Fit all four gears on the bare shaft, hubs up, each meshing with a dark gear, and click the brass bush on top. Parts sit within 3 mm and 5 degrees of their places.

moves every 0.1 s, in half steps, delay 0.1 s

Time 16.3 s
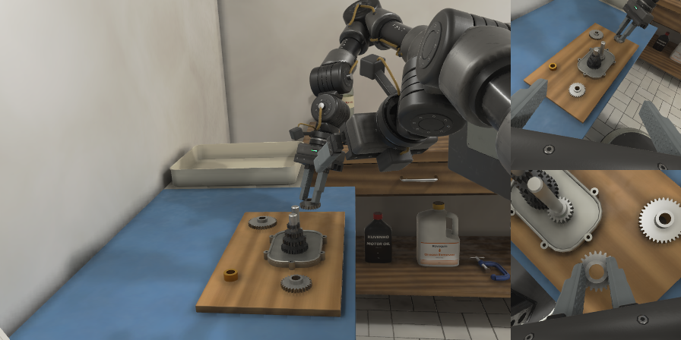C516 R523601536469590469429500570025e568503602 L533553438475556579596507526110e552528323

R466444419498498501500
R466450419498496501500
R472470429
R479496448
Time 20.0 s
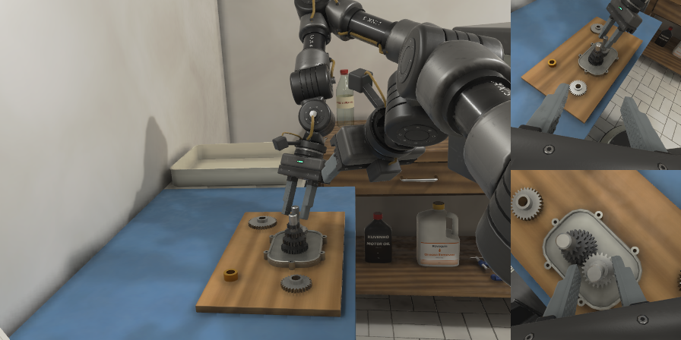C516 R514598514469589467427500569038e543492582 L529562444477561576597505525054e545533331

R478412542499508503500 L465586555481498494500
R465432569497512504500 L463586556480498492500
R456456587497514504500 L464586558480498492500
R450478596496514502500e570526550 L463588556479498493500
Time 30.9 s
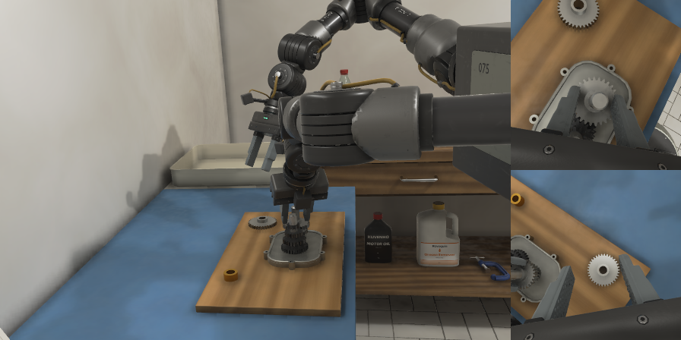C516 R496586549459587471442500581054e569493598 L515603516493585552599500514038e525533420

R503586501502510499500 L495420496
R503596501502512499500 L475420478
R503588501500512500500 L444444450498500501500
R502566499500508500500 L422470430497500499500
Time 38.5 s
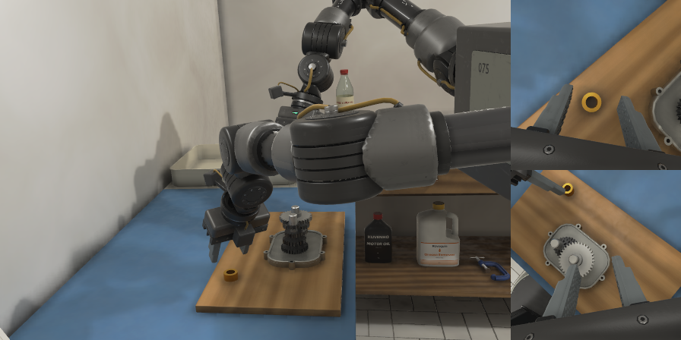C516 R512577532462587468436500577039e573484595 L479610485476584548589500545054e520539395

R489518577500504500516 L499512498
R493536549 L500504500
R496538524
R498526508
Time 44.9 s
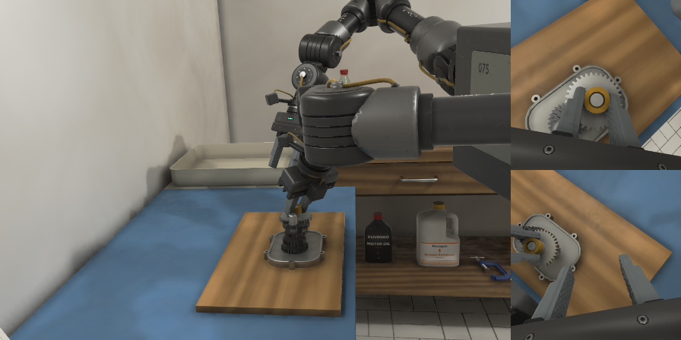C516 R510585544461586468437500578055e578495602 L515601516474584548588500548026e525534422

hold
hold
L500496500
L500498500500502500520
L500500500
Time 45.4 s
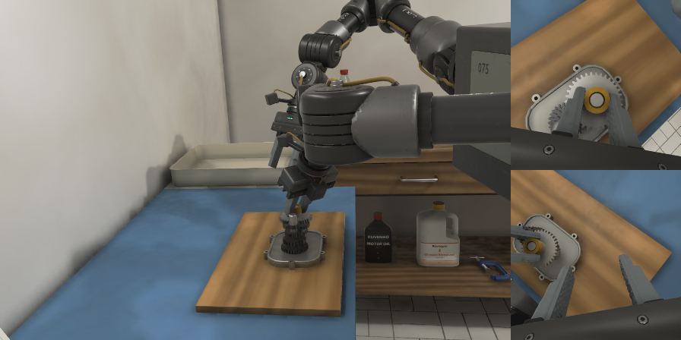C516 R510585544461586469437500578055e578494602 L515601516474584548588500548026e526534422

hold
hold
hold
hold
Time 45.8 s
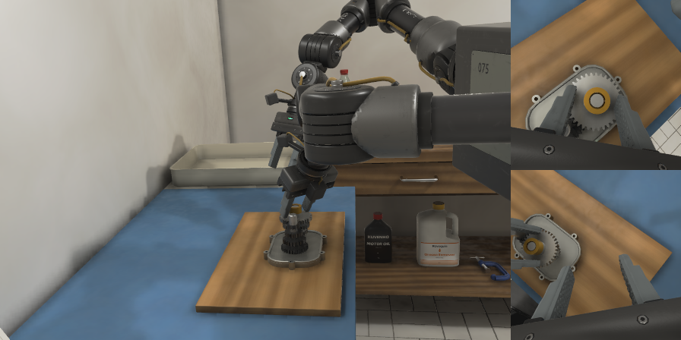C516 R510585544461586469437500578055e578494602 L514601516474584548588500547046e525534422

L499496498
L499482498
L501464497
L506440491
L512418481
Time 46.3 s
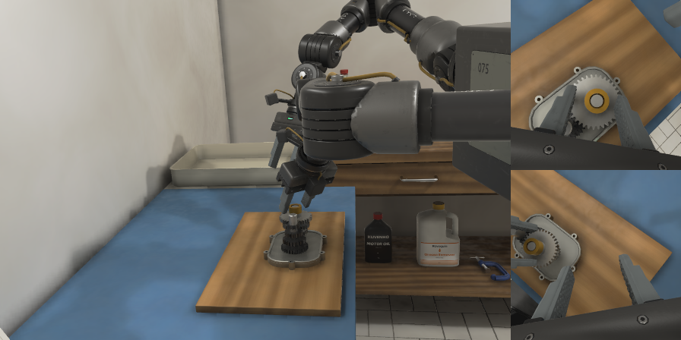C516 R510585544461586468437500578055e578495602 L515593515474584548588500547046e525529421

L515410472
L518416468
L511438477
L505464490
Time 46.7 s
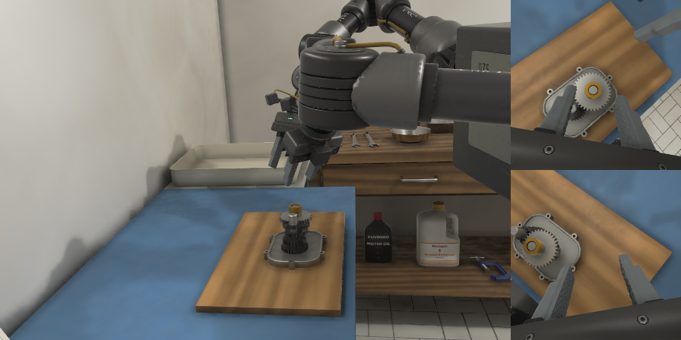C516 R510585544461586468437500578055e578495602 L518576509474584548588500547046e524518417

L503484498
hold
hold
L499500498
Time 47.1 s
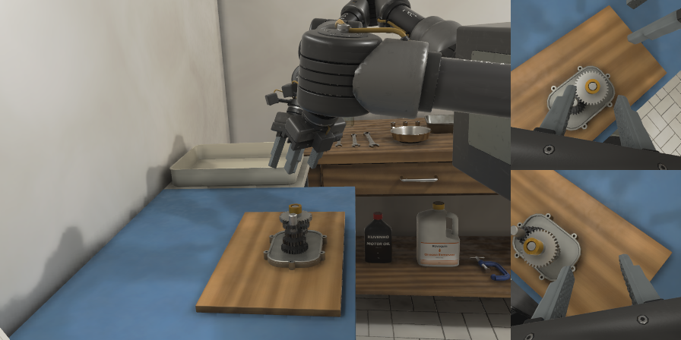C516 R510585544461586468437500578055e578495602 L518574509474584548588500547046e525516417

hold
hold
hold
hold
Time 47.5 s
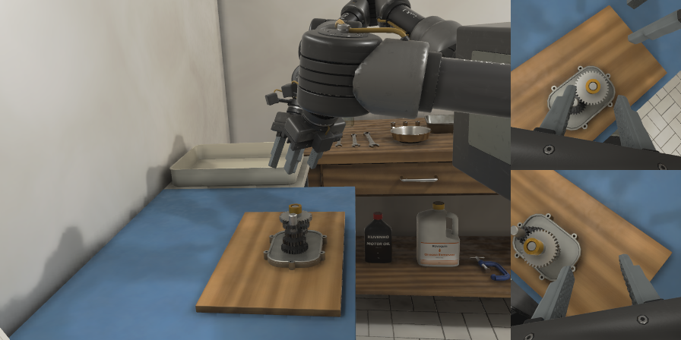C516 R510585544461586469437500578055e578495602 L518574509474584548588500547046e525516416

hold
hold
hold
hold
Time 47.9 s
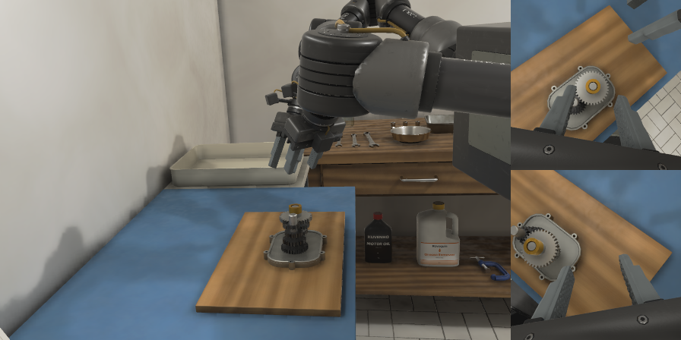C516 R510585544461586469437500578055e578495602 L518574509474584548588500547046e525516416

done
